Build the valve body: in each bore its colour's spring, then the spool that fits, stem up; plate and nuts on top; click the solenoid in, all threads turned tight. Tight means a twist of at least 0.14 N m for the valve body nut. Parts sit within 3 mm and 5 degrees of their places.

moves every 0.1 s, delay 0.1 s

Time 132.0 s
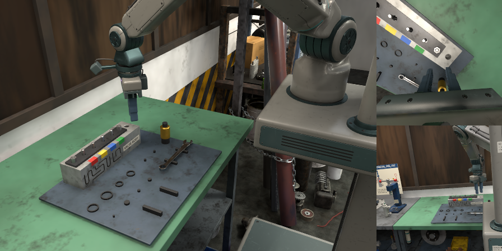C528 R463609469500600500466500594028e524501433

R536499511499452500500
R535501511500454500500
R532503511500458499500
R524506508500468499500
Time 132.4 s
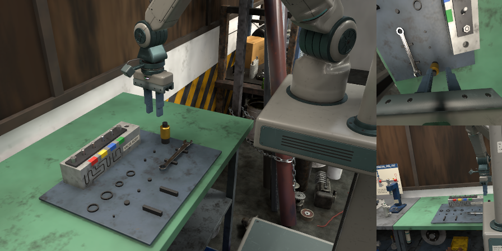C528 R477609473500600500414500552028e530488442

R516508505500480499500
R508506503500491500500
hold
hold
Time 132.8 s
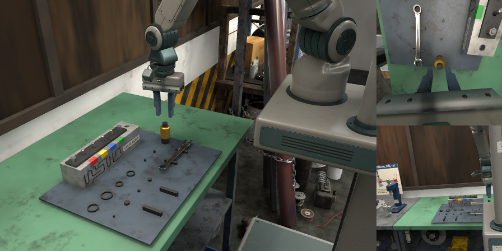C528 R483610475500600500404500528028e532484448

hold
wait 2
R501502501
R500502502
hold
